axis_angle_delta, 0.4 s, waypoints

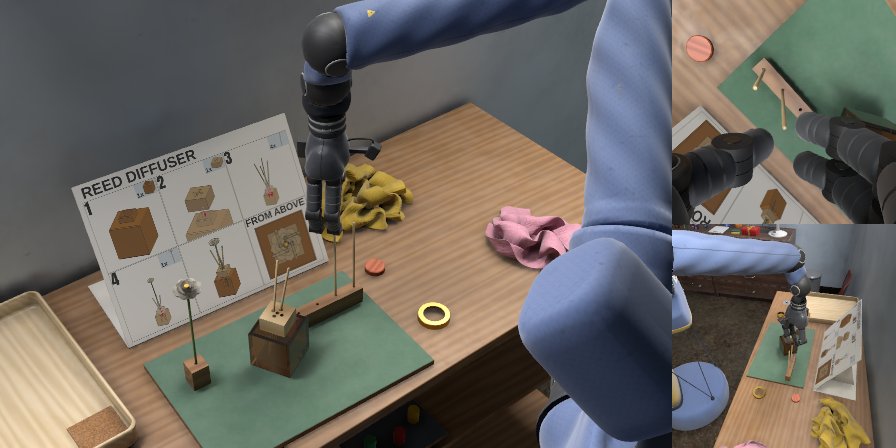R 520 -643 225, -2 3 -100, -5 100 3, 14, tips 0 -19 176, 15 17 178, -15 18 178. Base. Camera 203 582 1263, 19 -75 -64, -97 -24 0

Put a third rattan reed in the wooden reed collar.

position: 0.0 0.0 -3.0; rotation: -0.31 -0.83 -0.47 0.1; gripper: 1.4; thumb: 0.0 0.0 0.0; index: 0.0 -0.1 0.0; middle: 0.0 0.1 0.0
base: 0.0 0.0 0.0
